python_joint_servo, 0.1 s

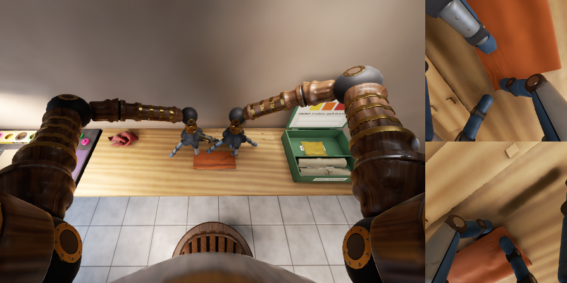R joints 27 88 -129 97 -96 53 63, 616 -119 25, -4 -1 -100, -98 -17 4, 25, tips 0 -22 178, 142 0 161, 0 22 178, -146 0 158. L joints 33 77 -118 96 -105 65 -90, 617 105 26, -3 -1 -100, -94 -34 4, 25, tips 0 22 179, 145 0 159, 0 -22 178, -143 0 161. Torso joints 460. Base. Head 0 56. Camera 110 0 872, 55 0 -83, 0 -100 0
right.servo_j([0.465, 1.528, -2.254, 1.686, -1.683, 0.919, 1.093])
right.gripper.move(0.025)
right.move_thumb(0.000, -0.022, 0.178)
right.move_index(0.142, 0.000, 0.161)
right.move_middle(0.000, 0.022, 0.178)
right.move_ring(-0.146, 0.000, 0.158)
left.servo_j([0.571, 1.347, -2.056, 1.683, -1.841, 1.126, -1.572])
left.gripper.move(0.025)
left.move_thumb(0.000, 0.022, 0.179)
left.move_index(0.145, 0.000, 0.159)
left.move_middle(0.000, -0.022, 0.178)
left.move_ring(-0.143, 0.000, 0.161)
torso.move(0.460)
base.move(0.000, 0.000, 0.000)
head.move(-0.001, 0.978)

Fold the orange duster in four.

right.servo_j([0.469, 1.533, -2.259, 1.698, -1.732, 0.896, 1.129])
right.gripper.move(0.030)
right.move_thumb(0.000, -0.024, 0.179)
right.move_index(0.146, 0.000, 0.157)
right.move_middle(0.000, 0.024, 0.179)
right.move_ring(-0.145, 0.000, 0.158)
left.servo_j([0.568, 1.352, -2.063, 1.691, -1.883, 1.115, -1.542])
left.gripper.move(0.029)
left.move_thumb(0.000, 0.024, 0.179)
left.move_index(0.146, 0.000, 0.158)
left.move_middle(0.000, -0.024, 0.179)
left.move_ring(-0.146, 0.000, 0.157)
